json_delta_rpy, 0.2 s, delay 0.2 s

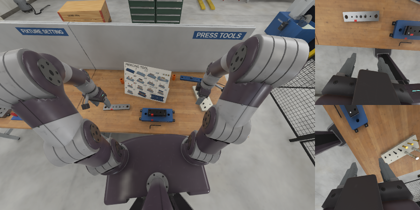R 354 -299 314, 0 0 -100, 93 -37 0, 66. L 358 295 315, 1 0 -100, -25 -97 -1, 66. Base. Camera 7 -6 863, 50 -4 -86, -9 -100 0

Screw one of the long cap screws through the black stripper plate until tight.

{"right": {"position": {"x": 0.9, "y": -0.1, "z": -0.3}}, "left": {"position": {"x": 0.9, "y": -0.1, "z": -0.3}}, "base": {"forward": 0.9, "left": -56.5, "turn_left": 4.1}}
